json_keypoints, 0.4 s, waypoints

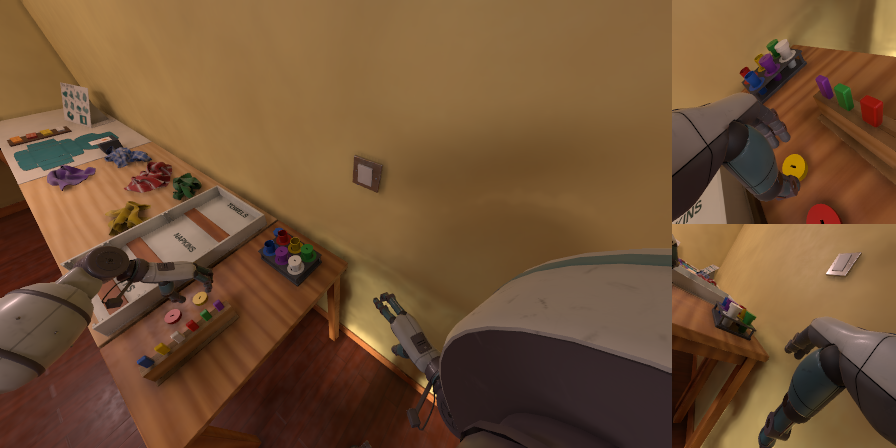R 279 -308 73, 57 -10 -82, 80 -14 58, 119, tips 21 -14 152, 30 130 154, 6 130 154. L 699 166 60, -1 0 -100, -9 100 0, 57, tips 21 -19 153, 34 -96 155, 9 -97 154. Camera 135 -43 742, 61 -37 -70, -52 -85 0
{"right": {"points": [210.4, -296.1, 171.1, 223.0, -297.9, 33.0, 334.7, -317.7, 113.4], "thumb": [21.3, -13.6, 151.9], "index": [29.9, 129.7, 153.6], "middle": [5.8, 130.3, 154.5]}, "left": {"points": [699.7, 166.1, 179.7, 695.5, 203.8, 59.5, 702.6, 127.3, 59.8], "thumb": [21.3, -19.2, 153.3], "index": [34.0, -96.0, 154.6], "middle": [9.1, -96.9, 154.4]}}

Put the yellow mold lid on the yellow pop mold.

{"right": {"points": [210.3, -296.0, 170.8, 222.8, -297.8, 32.7, 334.5, -317.6, 113.0], "thumb": [21.2, -13.5, 151.9], "index": [30.0, 129.5, 153.6], "middle": [5.7, 130.2, 154.5]}, "left": {"points": [702.1, 166.2, 156.5, 698.0, 202.1, 36.3, 704.8, 129.3, 36.6], "thumb": [21.3, -21.7, 153.3], "index": [34.0, -94.0, 154.6], "middle": [9.1, -96.2, 154.4]}}
